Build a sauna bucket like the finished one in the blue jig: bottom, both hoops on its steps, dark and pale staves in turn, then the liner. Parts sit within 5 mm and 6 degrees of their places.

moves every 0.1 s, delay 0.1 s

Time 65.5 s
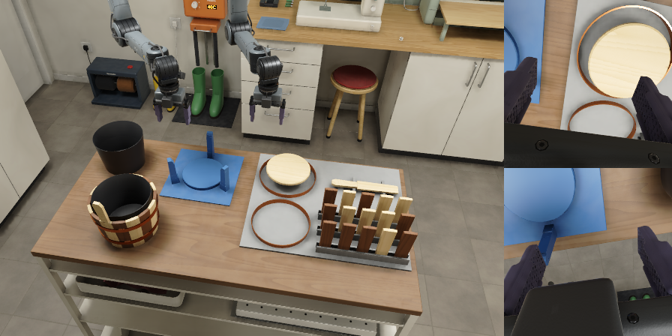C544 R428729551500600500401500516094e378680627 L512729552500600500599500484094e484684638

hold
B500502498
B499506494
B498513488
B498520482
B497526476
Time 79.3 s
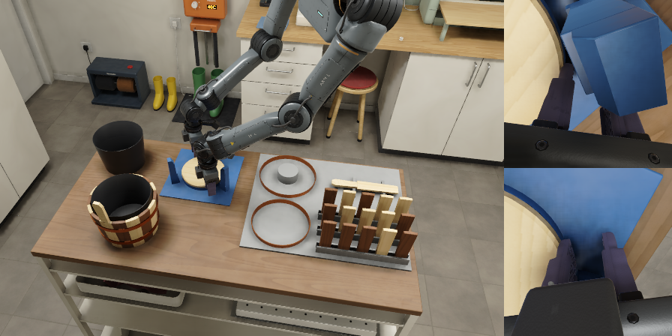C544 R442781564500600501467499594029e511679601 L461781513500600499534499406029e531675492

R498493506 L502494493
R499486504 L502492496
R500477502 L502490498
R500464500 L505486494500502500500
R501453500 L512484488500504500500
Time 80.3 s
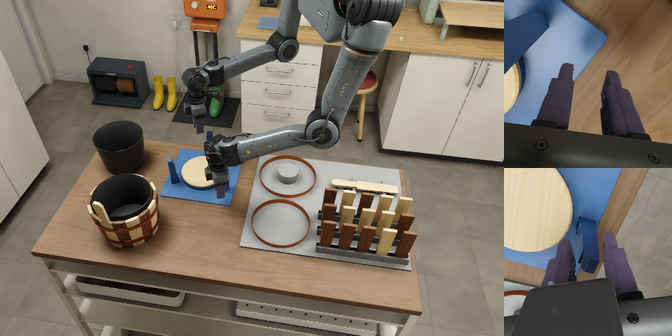C544 R449748566500600499466501594030e529684608 L472772500500600501524501403030e550681481

R545470497499500499500 L525500473501507500500
R548475497499500499500 L526500475501507500500
R550481497499500499500 L526500475501506500500
R552491496499500499500 L526500474501506500500
R554500496499500499500 L526501474501507500500
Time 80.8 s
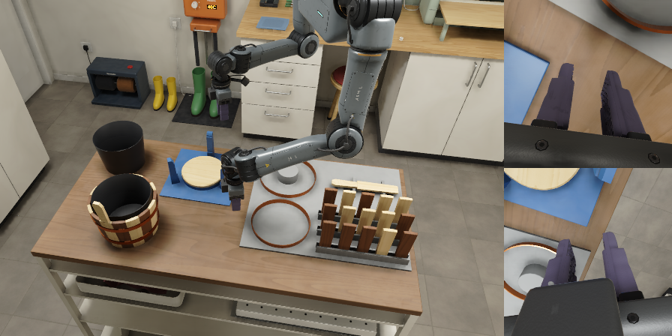C544 R474733564501600496466504594030e548684617 L486771486499600504512504401030e564681471

R552511496499500499500 L525500474502507500500
R549519497 L525500474502506500500
R547526497498500499500 L526500473501506500500
R544531497 L526500474501506500500
R543534497 L526500474501507500500
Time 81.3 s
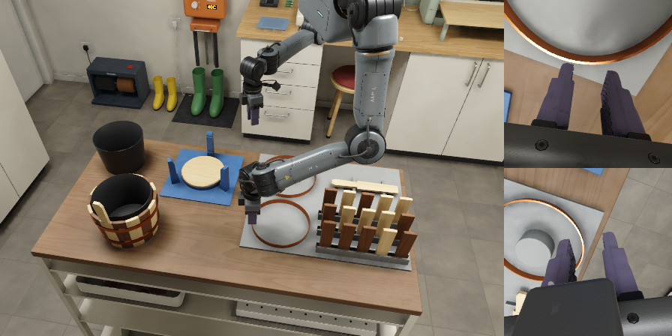C544 R502739563502600494467506594030e561679634 L501771472500600507500507400030e575678462

R540536497498500500500 L525501474501507500500
R537538497 L525502474501506499500
R532541498498500499500e497499505 L525504475502506499500
R517546499e499503494 L521510478502506500500
R506549500e500506484 L516514483501505500500
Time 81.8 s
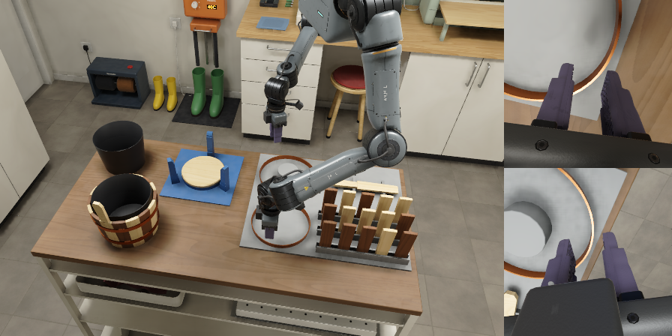C544 R523760561503600492467508594030e559676643 L515772458501600509487509401030e584672453

R500540499499500500500e499506484 L509515491
R499527500e497504489 L502512498
R500513501
L500502500
hold
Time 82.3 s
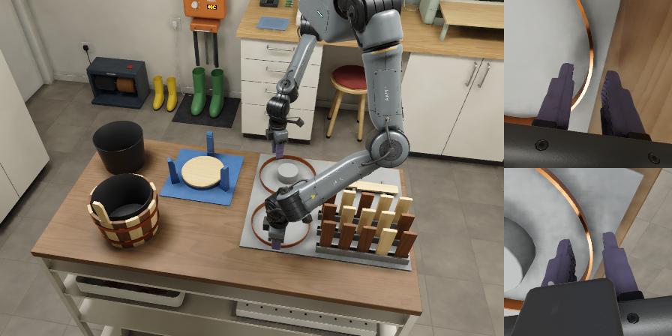C544 R525779562503600491467510594030e559679637 L520779454502599510483510402030e585671452

hold
hold
hold
L500505501
L500510501
L500512501
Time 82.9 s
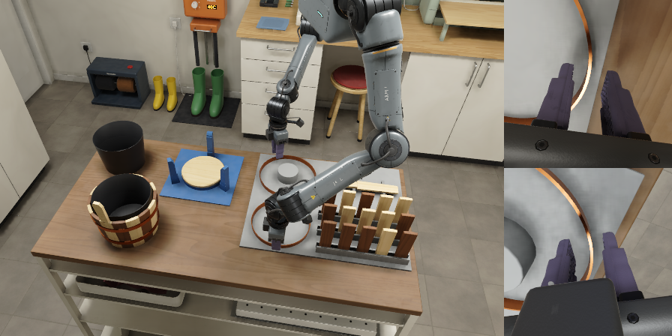C544 R525779561503600491467510594030e559679637 L520780453502599510483510402030e584672452

L500510500
L500506500
hold
hold
L500500500500501500470
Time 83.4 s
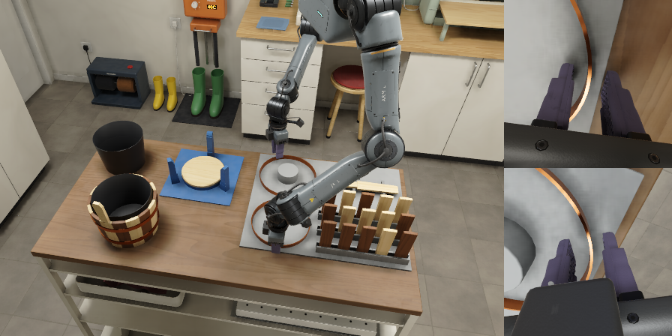C544 R525779561503600491467510594030e559679637 L520784454502599510483510402030e582673453

hold
hold
hold
hold
hold
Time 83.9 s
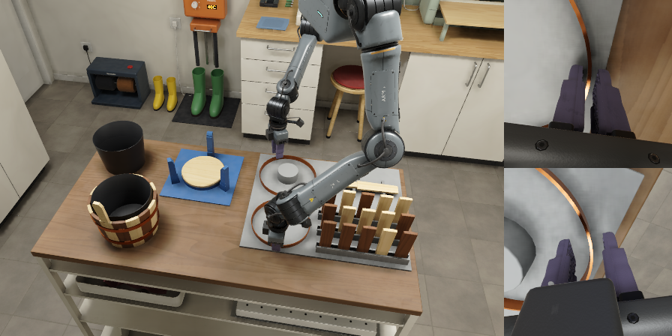C544 R525779561503600491467510594030e559679637 L520784454502599510482510402006e582673453

hold
hold
L500498500
L500491500
L500481500
L499467501501499500500
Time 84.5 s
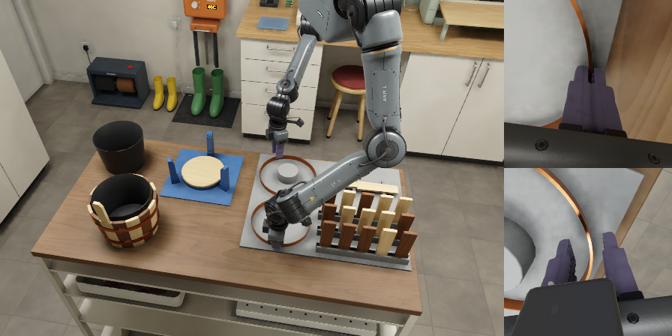C544 R525779562503600491467510594030e559679637 L520781454502600509482510402003e583672452

L496455504
L490451509500499500500
L484454515500498500500
R499500500 L476463522501497499500e479503498
L469472528501497499500e466500491
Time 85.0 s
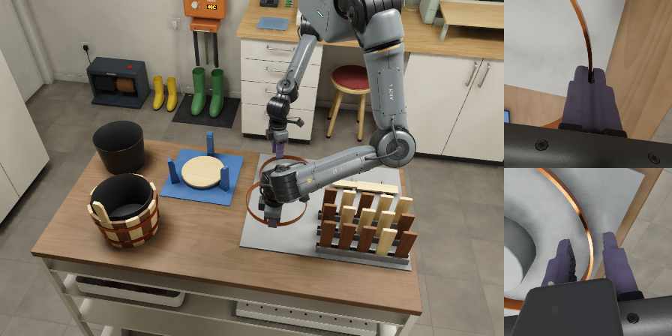C544 R525779561503600491467510594030e559679637 L515758459501600509485509402004e587670450

L463481532501497500500e458498490
L462489535501497500500e454498493
L461495537501496500500e452498498
L461498536501496500500e451497502
L462499535502496500500e451495505
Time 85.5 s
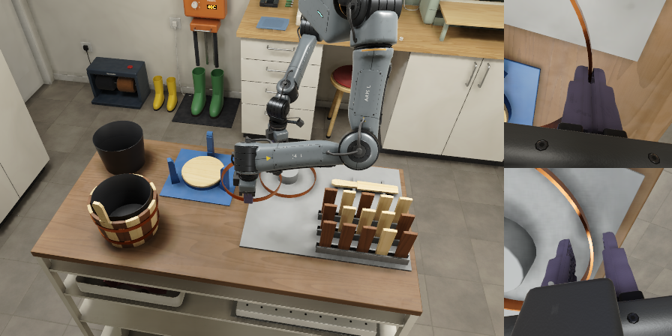C544 R525779561503600491467510594030e559679637 L494751477501600509492509401004e565670447

L462499535502496500500e454497512
L461499535501496500500e458501523
L461499536501496500500e461502529
L462499536501497500500
L462499535501498500500
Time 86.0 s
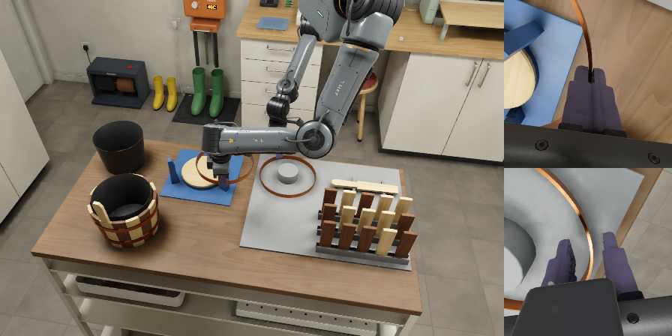C544 R525779561503600491467510594030e559679637 L473751496500600510500510400004e540669456

L462499535500498500500
L463499533
L471499526501499501500
L480499517e486496518
L491499507e495499510
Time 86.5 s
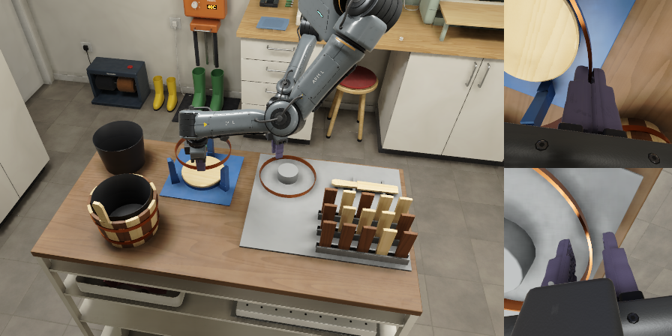C544 R524779562503600491467510594030e559679637 L454751512500600509502509400004e521665473

L497499503
hold
hold
L500504500502500500500
L500511500503500500500
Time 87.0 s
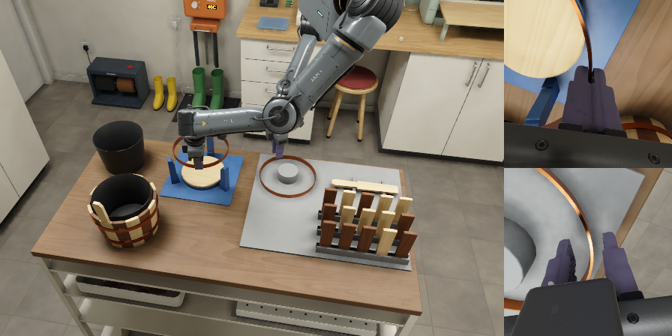C544 R525779561503600491467510594030e559679637 L452751514500600510502510400004e520665476

L501520500503500500500
L501528501503500500500
L500533501
R500501500 L499534500
R500505500 L499530500
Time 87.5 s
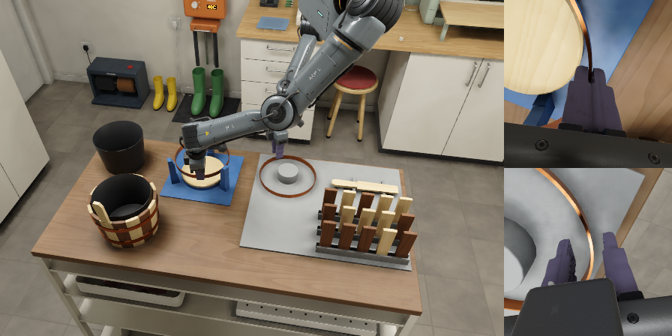C544 R525779561503600491467510594030e559679637 L453765514500599513502513401004e519665479

R500509500 L500526500
R500511500 L500519500
R499511500 L499512500
R499506499
R500502500 L500501500
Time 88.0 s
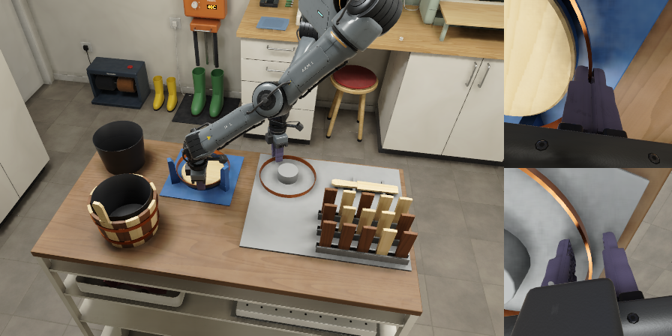C544 R525784561503600491467510594030e558680634 L453777514500599513502513401004e513662490

hold
hold
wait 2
R500500500500500500470 L500500501500500500522
hold
hold
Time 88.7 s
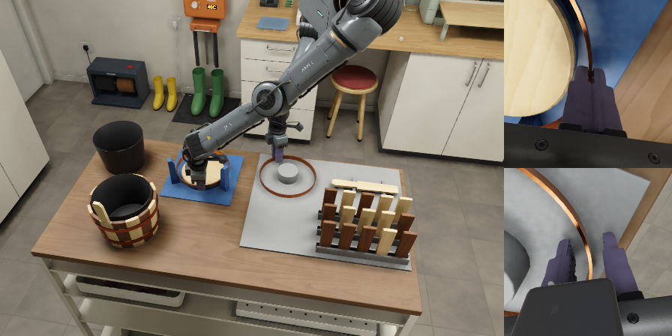C544 R525784561503600491467510594030e557680634 L453777514500599513502513401003e513662490

hold
hold
hold
hold
hold
R500495500 L500495499
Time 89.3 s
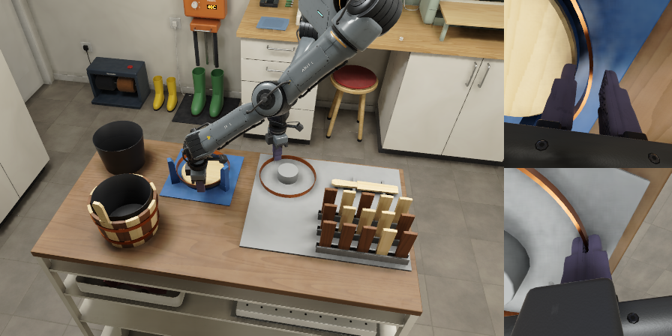C544 R525784561503600491467510594003e557680634 L453777514500599513502513401025e513662490

R500486500 L500485498
R499473499 L502474492499498500500e514507467
R497459499 L507464484499495500500e519507458
R490452499 L512460476498493499500e523507458
R481453500499500499500 L516462469498491499500e525506461
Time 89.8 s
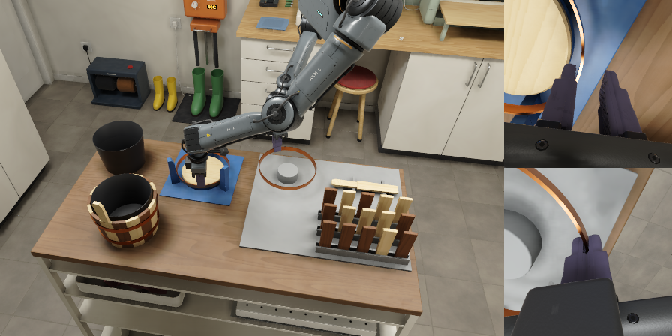C544 R523770562503600491466509594003e559678639 L455763509499599512507512401025e519665477

R471459501 L518464465498489500500e523502463
R461467501 L520465462497489499500
R454477500 L520466462497490499500e518494468
R449486502 L519466462498490499500e513485462
R447493501 L520466461498489499500e506472454
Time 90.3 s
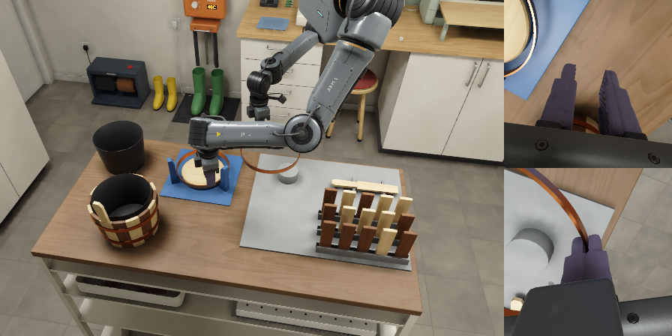C544 R504751562504600491466510594003e564678632 L465744490497600506526507404025e532666457

R447498501 L520466462497489498500e502461450
R446499502 L521466462497489498500e503455452
R446499502 L521466463498490498500e507455457
R447499501 L519470467499491498500e509461466
R447499502 L514478474499493498500e508470477
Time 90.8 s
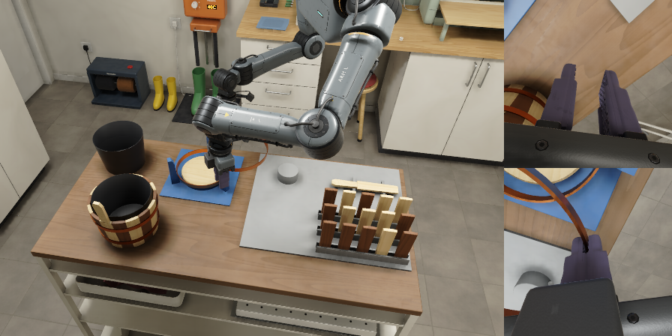C544 R474751563504600491466510594003e552683613 L477725470499600501544501410025e536646432

R446499503 L509486484499495499500e505481487
R447499502 Le501491494
R453499502 L500499499
R465499502
R478499501
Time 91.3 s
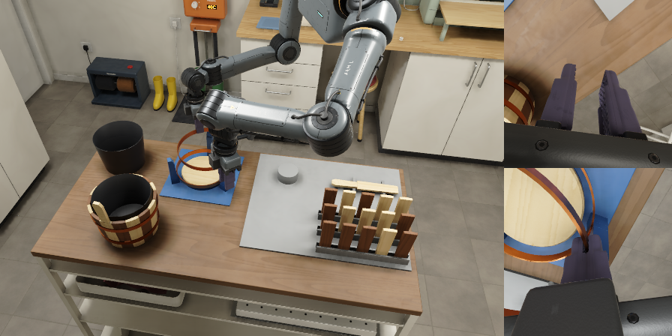C544 R446751564504600491466510594003e529684603 L480720464500600500550500413025e539636425

hold
hold
hold
hold
R499503500498500500500
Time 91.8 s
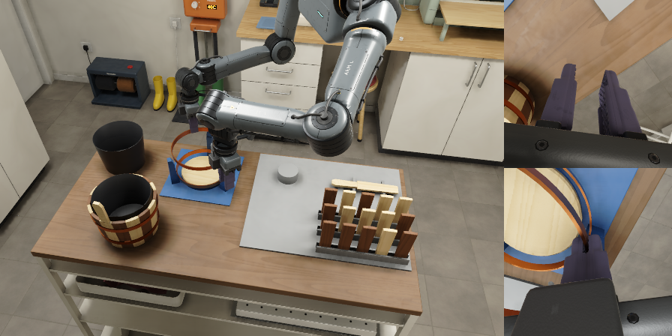C544 R443751564503600491466510594003e524683602 L480720464500600500550500413025e539636425

R500508500
R500511499498500499500
R500512499498500500500
R500511500498500500500
R500509501
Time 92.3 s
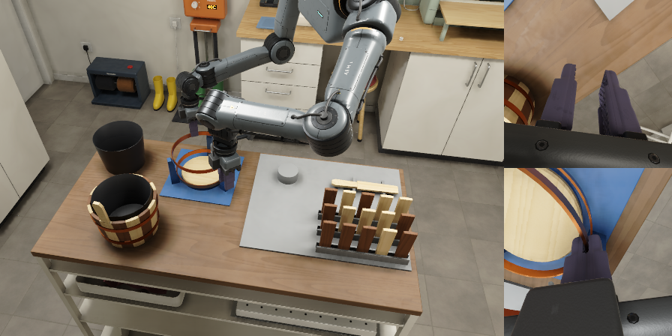C544 R443756564503599489466512593003e523683602 L480720464500600500550500413025e539636425

R499504500
hold
hold
R500500500500500500522
hold
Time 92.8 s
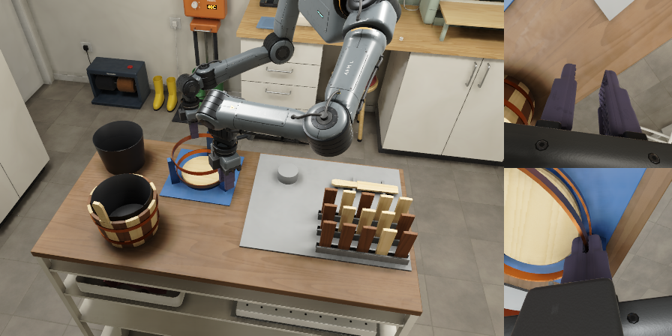C544 R443758564504599488466512593003e522683602 L480720464500600500550500413025e539636425

hold
hold
hold
hold
hold
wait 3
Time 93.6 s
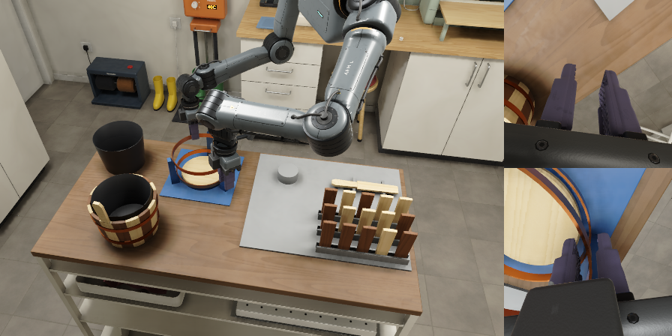C544 R443758564504599489467512593025e522683602 L480720464500600500550500413025e539636425

R500499500
R500491501
R500481503500501500500
R503473507501506500500
R508469512502511500500
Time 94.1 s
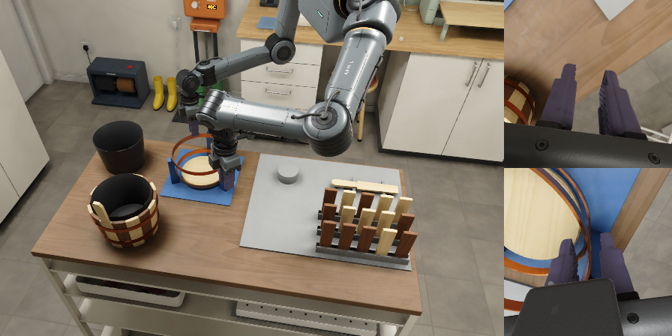C544 R443752565503599488468512594025e524683602 L480720464500600500550500413025e539636425

R513471518502515500500 L501500500
R516475522502517500500
R519478524503518500500
R520479525503518500500
R520480525503518499500
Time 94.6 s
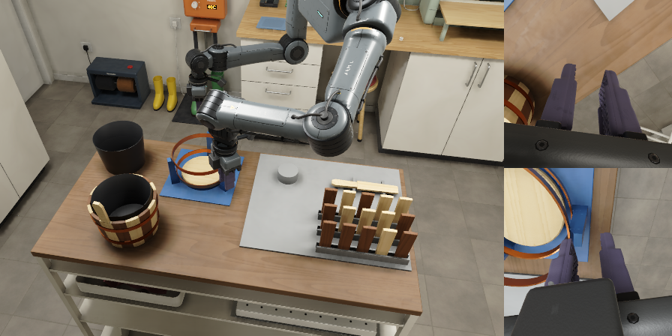C544 R451737576499600492498508600025e536684605 L480720464500600500550500413025e539636425

R520481525502518499500
R521481525502518499500
R522481525503518499500
R521481525503517499500
R520482524503517499500
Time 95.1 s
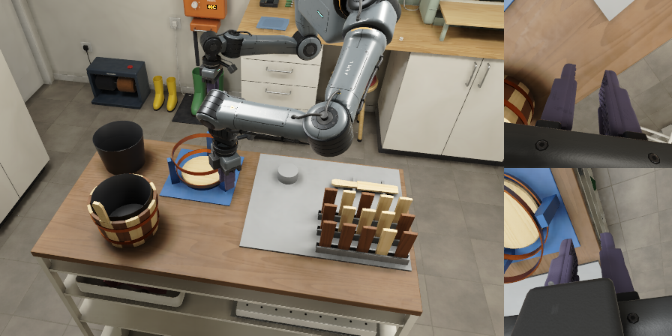C544 R462726590499600497532503595025e549684612 L480720464500600500550500413025e539636425

R517485520502515499500
R513488515501511499500
R507493509501506499500
hold
hold
